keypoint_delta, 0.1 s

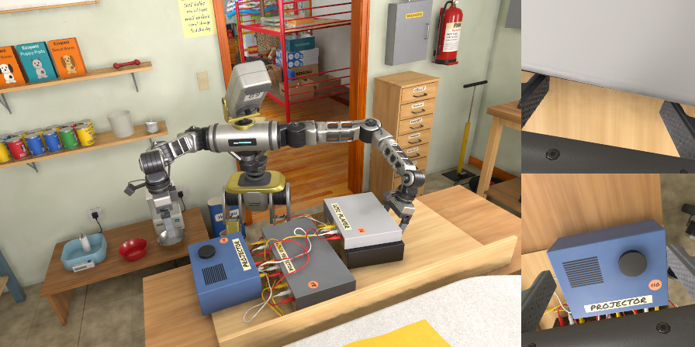R -345 605 879, 0 100 0, -33 0 94, 110. L 407 841 1075, -34 94 -4, -12 -1 99, 109. Base. Camera 897, -5 47 88, 99 10 0

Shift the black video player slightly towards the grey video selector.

R499500499501501500501501500 L492501496493497501490497501
